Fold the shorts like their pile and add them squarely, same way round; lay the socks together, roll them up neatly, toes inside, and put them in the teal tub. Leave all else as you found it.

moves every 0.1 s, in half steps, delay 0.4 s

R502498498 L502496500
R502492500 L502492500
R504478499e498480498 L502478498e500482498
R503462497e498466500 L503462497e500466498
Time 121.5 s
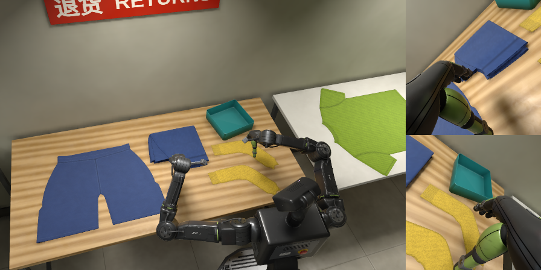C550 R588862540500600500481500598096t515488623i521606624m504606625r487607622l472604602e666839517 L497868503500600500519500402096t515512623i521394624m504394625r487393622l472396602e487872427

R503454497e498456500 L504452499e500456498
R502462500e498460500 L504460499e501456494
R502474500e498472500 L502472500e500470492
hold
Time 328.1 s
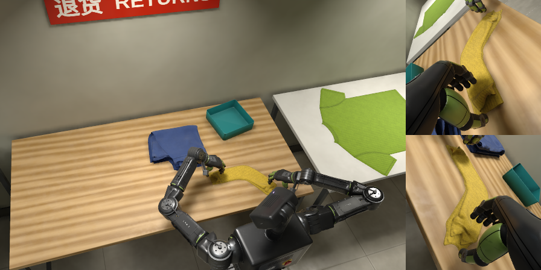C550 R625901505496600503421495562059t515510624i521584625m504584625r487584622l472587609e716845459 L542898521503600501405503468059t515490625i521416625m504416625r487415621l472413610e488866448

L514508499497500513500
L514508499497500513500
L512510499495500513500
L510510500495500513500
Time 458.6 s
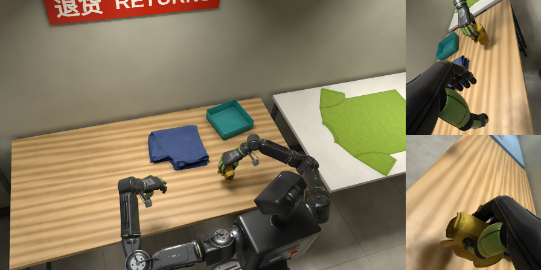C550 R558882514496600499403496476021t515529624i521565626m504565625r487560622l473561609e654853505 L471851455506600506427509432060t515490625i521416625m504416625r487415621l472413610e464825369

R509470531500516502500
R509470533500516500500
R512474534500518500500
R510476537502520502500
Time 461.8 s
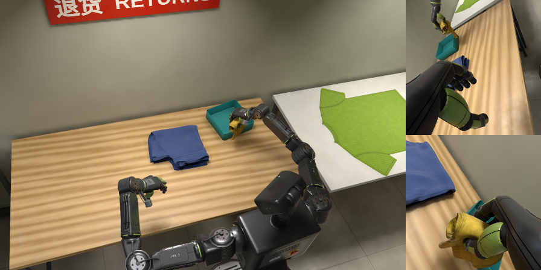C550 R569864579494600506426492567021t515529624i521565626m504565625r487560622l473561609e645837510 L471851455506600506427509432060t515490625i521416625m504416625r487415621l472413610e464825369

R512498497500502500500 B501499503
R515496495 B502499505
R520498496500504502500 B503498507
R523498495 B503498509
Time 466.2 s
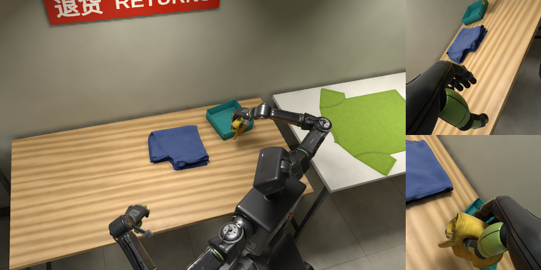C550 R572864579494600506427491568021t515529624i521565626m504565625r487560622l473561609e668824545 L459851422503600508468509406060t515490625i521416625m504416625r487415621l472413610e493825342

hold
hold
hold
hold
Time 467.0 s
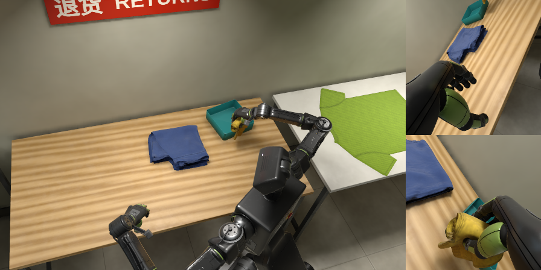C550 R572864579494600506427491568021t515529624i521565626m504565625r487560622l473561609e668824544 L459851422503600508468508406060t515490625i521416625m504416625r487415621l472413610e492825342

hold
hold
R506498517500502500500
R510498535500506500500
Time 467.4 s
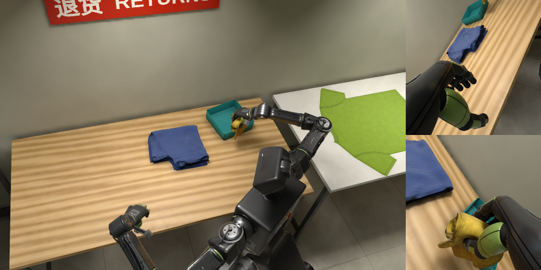C550 R572864579494600506427491568021t515529624i521565626m504565625r487560622l473561609e668824544 L459851422503600508468508406060t515490625i521416625m504416625r487415621l472413610e492825342

R509498541500508500500
R507498541500508500500
R505498540500506500500
R504498538500506502500
R504498538500506502500
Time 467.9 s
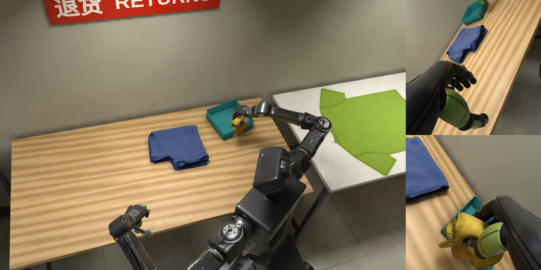C550 R573864584494600506429491570021t515529624i521565626m504565625r487560622l473561609e668824545 L459851422503600508468508406060t515490625i521416625m504416625r487415621l472413610e492825342

R502498536500506500500
R500498537500506500500
R500498537502508500500
R497498535502506500500
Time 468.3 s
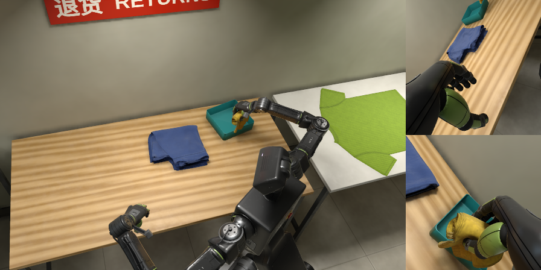C550 R574864593494600506433491574021t515529624i521565626m504565625r487560622l473561609e666826546 L459851422503600508468508406060t515490625i521416625m504416625r487415621l472413610e493825342

R497496535500506500500
R495496534500506500500
R495498534502506500500
R495498534502506500500
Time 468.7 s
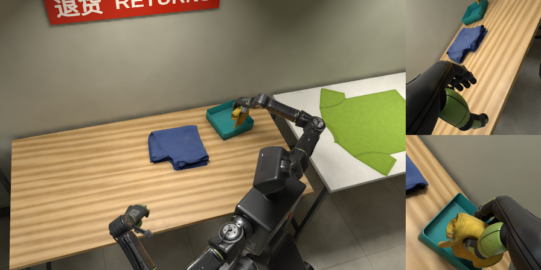C550 R574864601495600507437491577021t515529624i521565626m504565625r487560622l473561609e663828548 L459851422503600508468508406060t515490625i521416625m504416625r487415621l472413610e493825342

R493498534500506500500
R491496533500506500500
R491498533500506500500
R489500533502506502500
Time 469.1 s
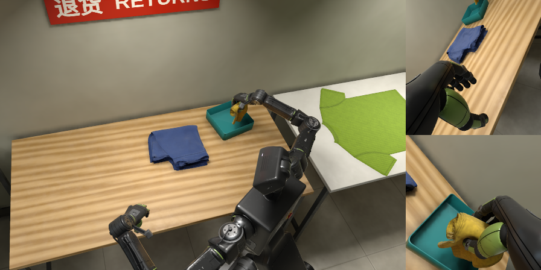C550 R573864609495600507440491579021t515529624i521565626m504565625r487560622l473561609e658831551 L459851422503600508468508406060t515490625i521416625m504416625r487415621l472413610e493825342

R485502534502506502500
R481504535500506500500
R479508535500506500500
R478510531
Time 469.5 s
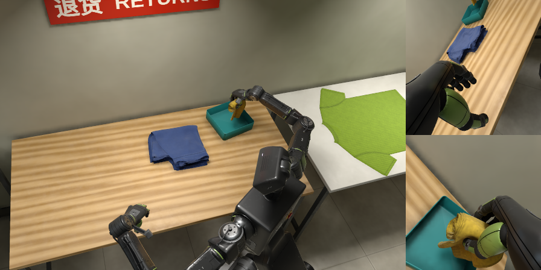C550 R571864616495600506443492582021t515529624i521565626m504565625r487560622l473561609e651834554 L459851422503600508468508406060t515490625i521416625m504416625r487415621l472413610e493825342

R482512529502504500500
R486514521502504500500
R491516514
R496518509
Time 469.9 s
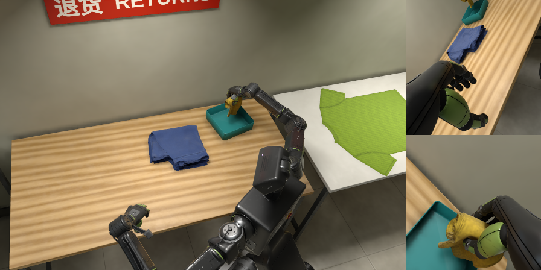C550 R566866625495600507447492584021t515529624i521564626m504565625r487560622l473561609e642837556 L459851422503600508468508406060t515490625i521416625m504416625r487415621l472413610e493825342

R497524505
R498528502
R499532504
R501536504e498504500
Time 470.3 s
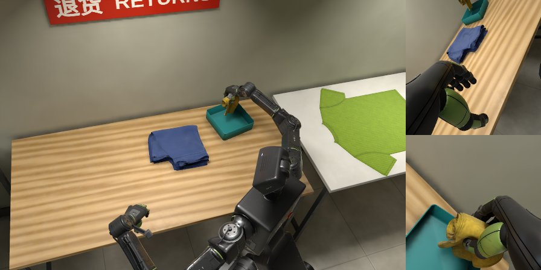C550 R563870630496600507448491585021t515529624i521564626m504565625r487560622l473561609e636839558 L459851422503600508468508406060t515490625i521416625m504416625r487415621l472413610e493825342

R500540502
R500540500
R500542498
R502526500
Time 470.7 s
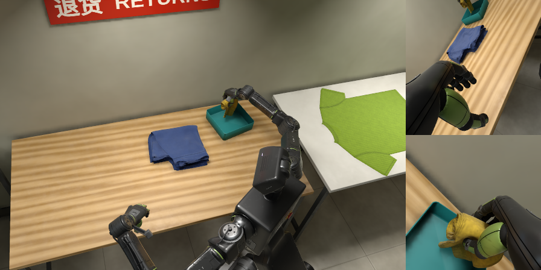C550 R562876631496600508448491585021t515529624i521564626m504565625r487560622l473561609e635841558 L459851422503600508468508406060t515490625i521416625m504416625r487415621l472413610e493825342

hold
hold
hold
hold
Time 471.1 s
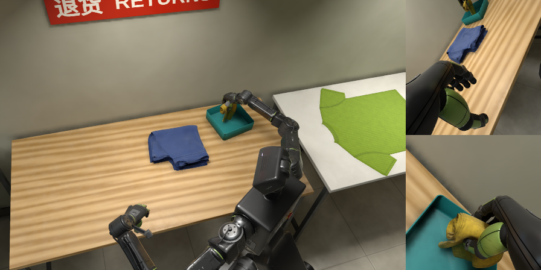C550 R562887631496600507448491585021t515529624i521564626m504565625r487560622l473561609e635843557 L459851422503600508468508406060t515490625i521416625m504416625r487415621l472413610e493825342

hold
R500496498
hold
hold
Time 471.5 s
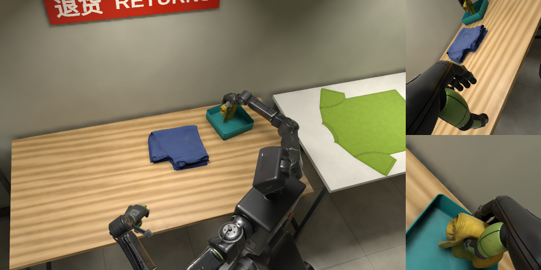C550 R562887631496600508448491585021t515529624i521564626m504565625r487560622l473561609e635843557 L459851422503600508468508406060t515490625i521416625m504416625r487415621l472413610e493825342

hold
hold
R502498498
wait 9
R502504498
R501510496
R503512495
R505508493498502500500
R505506493
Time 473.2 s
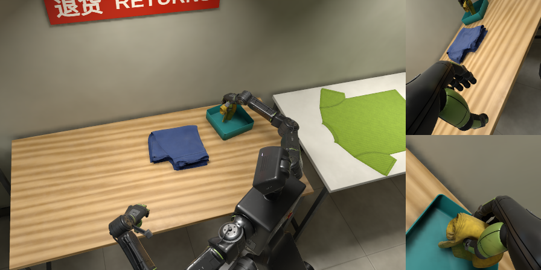C550 R562887631496600508448491585021t515529624i521564626m504565625r487560622l473561609e635843557 L459851422503600508468508406060t515490625i521416625m504416625r487415621l472413610e493825342

R505506493
R506506490
R508506488
R510504488
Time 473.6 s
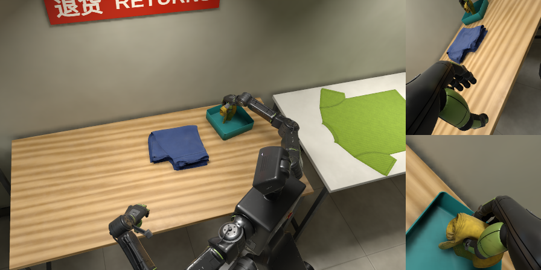C550 R562889630496600507449492586021t515529624i521564626m504565625r487560622l473561609e636844557 L459851422503600508468508406060t515490625i521416625m504416625r487415621l472413610e493825342

R510502488498500498500
R508502488
R508504488
R508506488
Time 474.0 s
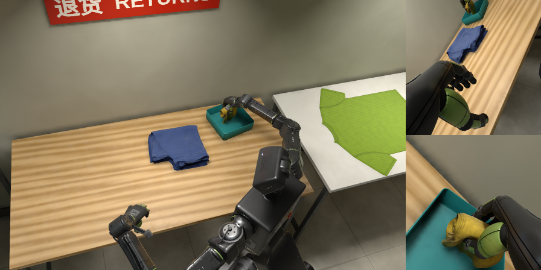C550 R563891628496600507449492586021t515529624i521564626m504565625r487560622l473561609e638845556 L459851422503600508468508406060t515490625i521416625m504416625r487415621l472413610e493825342

R508504490
R506504490498500498500
R506506489
R506506489
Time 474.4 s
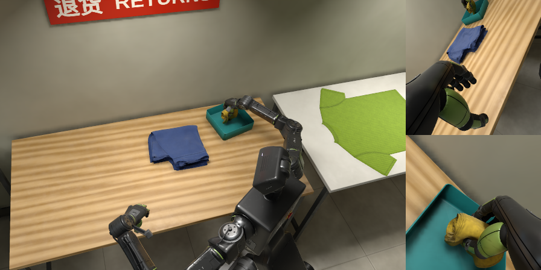C550 R565892626496600506449493586021t515529624i521564626m504565625r487560622l473561609e640844556 L459851422503600508468508406060t515490625i521416625m504416625r487415621l472413610e493825342

R508506490
R508506490498500500500
R506506490498500498500
R506506490
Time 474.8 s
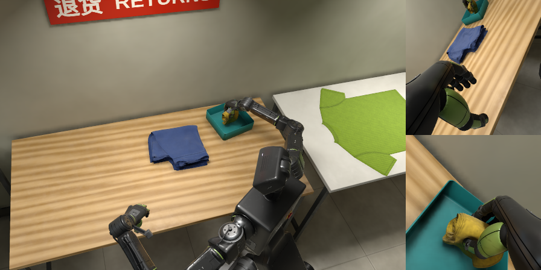C550 R566894624497600505449494586021t515529624i521564626m504565625r487560622l473561609e642844555 L459851422503600508468508406060t515490625i521416625m504416625r487415621l472413610e493825342

R506506490
R506506490498500500500
R506506490
hold
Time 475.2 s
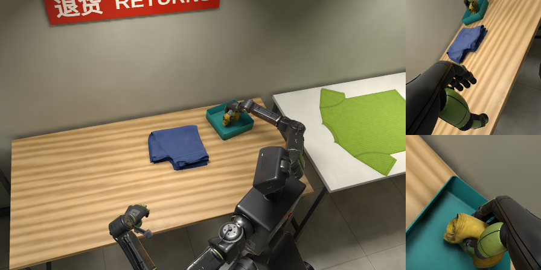C550 R567896622497600504449495586021t515529624i521564626m504565625r487560622l473561609e644844555 L459851422503600508468508406060t515490625i521416625m504416625r487415621l472413610e493825342

hold
R502498498
hold
hold
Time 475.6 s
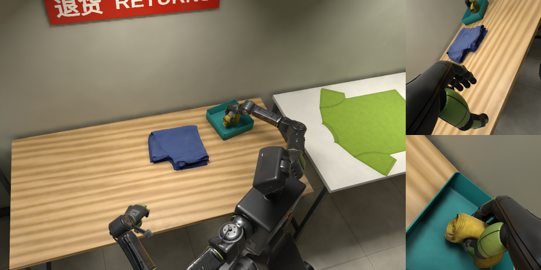C550 R568898620498600503449496586021t515529624i521564626m504565625r487560622l473561609e645844554 L459851422503600508468508406060t515490625i521416625m504416625r487415621l472413610e493825342

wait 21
R503498497500500498500
R505502495
R505504493
R507506492
R507506492500498498500
R505506493
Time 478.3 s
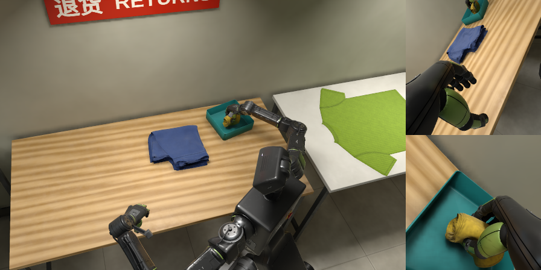C550 R569898620498600503449497586021t515529624i521564626m504565625r487560622l473561609e645844554 L459851422503600508468508406060t515490625i521416625m504416625r487415621l472413610e493825342

R505508493498500498500
R505508495
R503508497498500498500
R502508500495500497500
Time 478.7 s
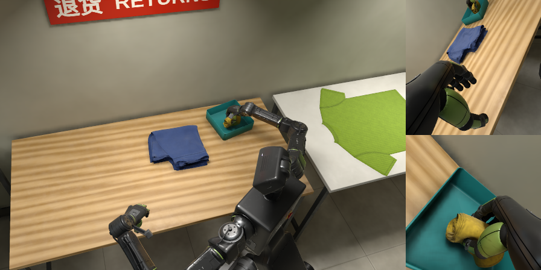C550 R570900618499600502448497586021t515529624i521564626m504565625r487560622l473561609e646844554 L459851422503600508468508406060t515490625i521416625m504416625r487415621l472413610e493825342

R500508500493500495500
R500508500491500496500
R502508500489500494500
R500508500486500491500
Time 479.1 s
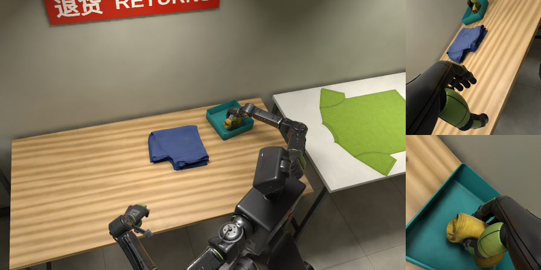C550 R570902617500600501448499586021t515529624i521564626m504565625r487560622l473561609e647845553 L459851422503600508468508406060t515490625i521416625m504416625r487415621l472413610e493825342

R500506502485500489500
R499504504486500491500
R497502505484500491500
R497500507483500489500
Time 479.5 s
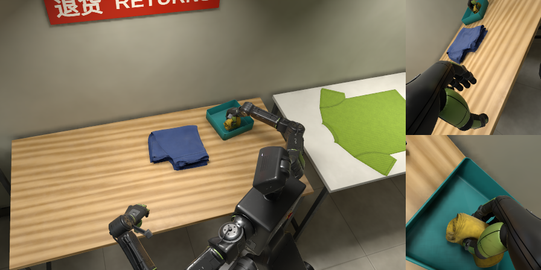C550 R570905617504600494448507585021t515529624i521564626m504565625r487560622l473561609e643846554 L459851422503600508468508406060t515490625i521416625m504416625r487415621l472413610e492825342

R495500507485502489500
R496502509485502489500
R494502511483500489500
R494500510484500491500
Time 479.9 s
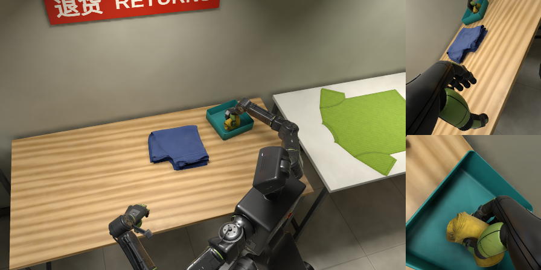C550 R570906618511598482449522583021t515529624i521564626m504565625r487559622l473561609e634847556 L459851422503600508468508406060t515490625i521416625m504416625r487415621l472413610e493825342

R497498505490500494500
R500498502497500497500
hold
hold
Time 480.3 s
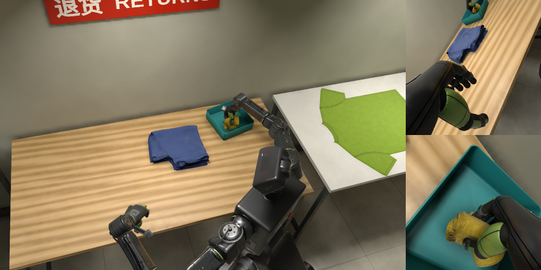C550 R569906620519593469452536580021t515529624i521564626m504565625r487559622l473561609e621847557 L459851422503600508468508406060t515490625i521416625m504416625r487415621l472413610e493825342

hold
R502498498
hold
R502498500500500502500t500502500i500499500l500501500
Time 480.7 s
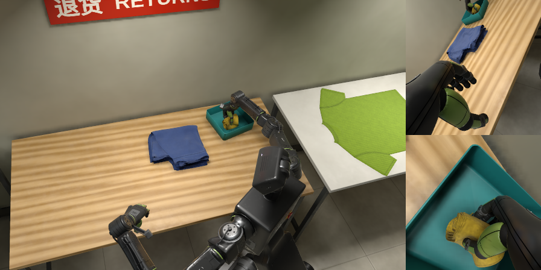C550 R569906620522591465453541578021t515529624i521564626m504565625r487559622l473561609e615845558 L459851422503600508468508406060t515490625i521416625m504416625r487415621l472413610e493825342

R500498502505500505500t500501500i500500499r500503500l500503500
R500496502508500507500t500496500i500504500m500504501r500509500l500508500
R502496502508500507500t500499500i500502500m500501501r500506500l500506500
R500498502508500507500t500494499i500506500m500505500r500509500l500509500
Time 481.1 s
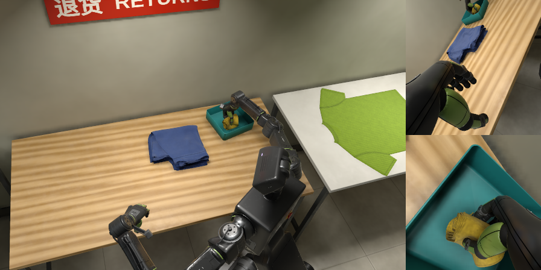C550 R569906620522591465453541578021t515529624i521564626m504565625r487559622l473561609e615846558 L459851422503600508468508406060t515490625i521416625m504416625r487415621l472413610e493825342

R498498502507500505500t500498500i500501500m500501500r500503500l500503500
R498498500507500505500t500493500i500505500m500505500r500506500l500506500
R500498500507500505500t500499500i500501500m500501500r500501500l500502500
R500498502507500505500t500496500i500505500m500505500r500505500l500505500
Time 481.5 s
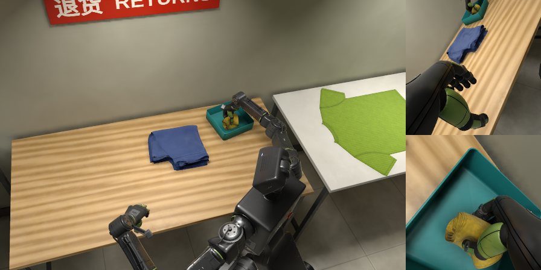C550 R568906621517594470451534580027t515526625i521567626m504567626r487566622l473568609e619847558 L459851422503600508468508406060t515490625i521416625m504416625r487415621l472413610e493825342

R500498502507500505500t500501500i499500500m500501500r500501500l500501500
R500496502505500503500t500497500i500504500m500505500r500505500l500505500
R500496502505500503500t501500500i500500499m500501500r500501500l500501500
R500498500505500503500t500495500i500505500m500505500r500505500l500505500
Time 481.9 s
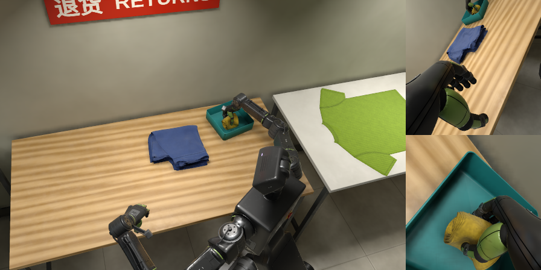C550 R568906622515596475450529582036t515521625i521572626m504571626r487572622l472574609e623847557 L459851422503600508468508406060t515490625i521416625m504416625r487415621l472413610e493825342

R500498500505500503500t500499500i500501500m500500499r500500499l500500499
R500498502505500503500t500495500i500505501m500505500r500505500l500505500
R500498502505500503500t500499500i500501500m500501500r500501500l500501500
R500498500505500503500t500495500i500505500m500505500r500505500l500505500
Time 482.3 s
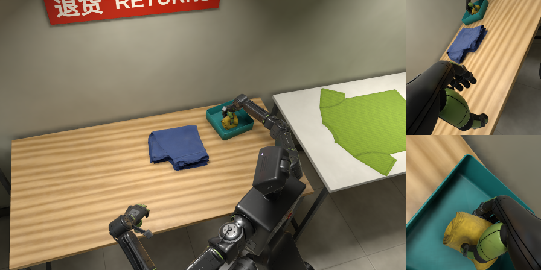C550 R567906623512597479450524583041t515519625i521574625m504575626r487575622l472577609e625848557 L459851422503600508468508406060t515490625i521416625m504416625r487415621l472413610e493825342

Rt500499500i500500499m500501500r501500500l500501500
R502498500502500502500t500495500i500505500m500505500r500505500l500504500
R500496500505500503500t500499500i500501500m500501500r500501500l500501500
R500496500505500503500t500495500i500505500m500505500r500505500l500504500
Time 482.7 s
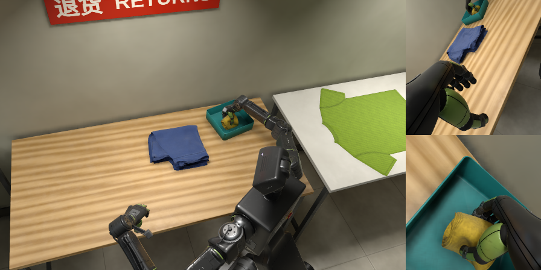C550 R567906623510598483449520584048t515515625i521578626m504578625r487579622l472581609e627848557 L459851422503600508468508406060t515490625i521416625m504416625r487415621l472413610e493825342

R500498500505500503500t500499500i500501500m500501500r500501500l500501500
R500498500t500495500i500505500m500505500r500505500l500504500
R502496500502500502500t500499500i500501500m500501500r500501500l501501500
R502496500505500503500t500495500i500505500m500504500r500505500l501501500
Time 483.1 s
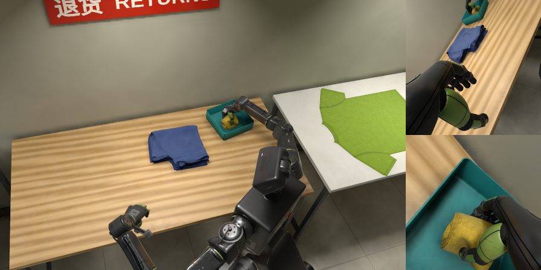C550 R567906624508599486449517584055t515512625i521582625m504582625r488582622l472584609e629849556 L459851422503600508468508406060t515490625i521416625m504416625r487415621l472413610e493825342

R502498500505500503500t500498500i500502500m500502500r500502500l500501500
Rt500495500i500505500m500505500r500505500l500503499
R502496500502500502500t500498500i500502500m500502500r500502500l500503499
R502496498505500503500t500496500i500504500m500504500r500504500l500504498
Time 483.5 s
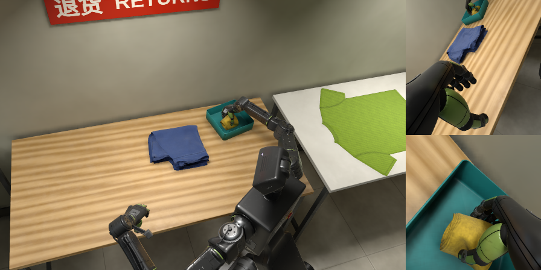C550 R566906624507599488449514585062t515508625i521585625m504586625r488586622l473588609e630849556 L459851422503600508468508406060t515490625i521416625m504416625r487415621l472413610e493825342

hold
R502498498502500502500e505490503
Re502492502
R502496500
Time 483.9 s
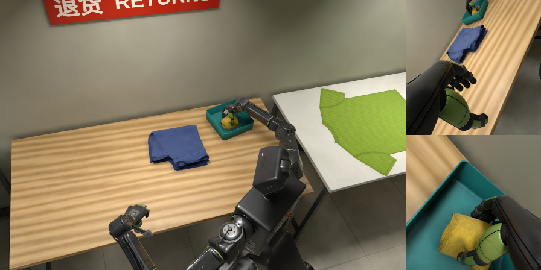C550 R566906624505599491449511585071t515504625i521590626m504590625r488590622l473589609e632849556 L459851422503600508468508406060t515490625i521416625m504416625r487415621l472413610e493825342

hold
hold
hold
hold
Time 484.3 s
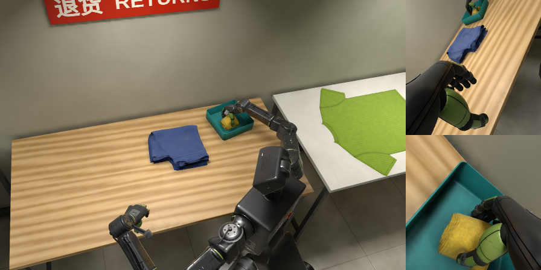C550 R566906624504600493448509585075t515502625i521592626m504592625r488593622l473590609e634848556 L459851422503600508468508406060t515490625i521416625m504416625r487415621l472413610e493825342

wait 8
R502482498t500498500i500502500m500502500r500502500l499505498
R502466498t500497500i500503500m500503500r500503500l499506498
R502460500502500500500l499506498
R502460500t500497500i500503500m500503500r500503500l499505498
R502460500
R502462500500502502500t500497500i500503500m500503500r500503500l500503499
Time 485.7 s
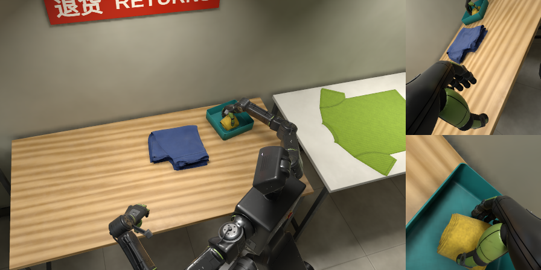C550 R566904624504600492448509585078t515500625i521593626m504593625r487594622l473591608e634847556 L459851422503600508468508406060t515490625i521416625m504416625r487415621l472413610e493825342

R502462498
R502462498502500502500t501498500i500502500m500503500r500503500l500503499
R503460495
R507460492502500502500t500498500i500502500m500503500r500503500l500503499
